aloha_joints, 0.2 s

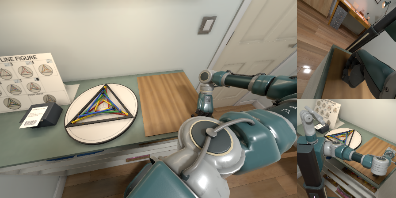R joints 77 122 -104 108 111 -98 -148, 89 -482 6, -3 4 -100, -63 77 5, 3, tips 18 33 106, 19 58 107, 6 43 69, -10 40 61, -21 40 55. Torso joints 624. Base. Head -45 51. Camera 103 -60 520, 44 -44 -78, -71 -71 0
[1.341, 2.127, -1.809, 1.879, 1.945, -1.706, -2.581, 0.03, 0.018, 0.033, 0.106, 0.019, 0.058, 0.107, 0.006, 0.043, 0.069, -0.010, 0.040, 0.061, -0.021, 0.040, 0.055, 0.624, 0.000, 0.000, 0.000, -0.784, 0.892]

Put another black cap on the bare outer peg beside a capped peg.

[1.336, 2.142, -1.773, 1.892, 1.956, -1.735, -2.573, 0.00, 0.018, 0.036, 0.104, 0.019, 0.054, 0.105, 0.006, 0.043, 0.066, -0.010, 0.040, 0.058, -0.021, 0.039, 0.054, 0.624, 0.000, 0.000, 0.000, -0.782, 0.891]
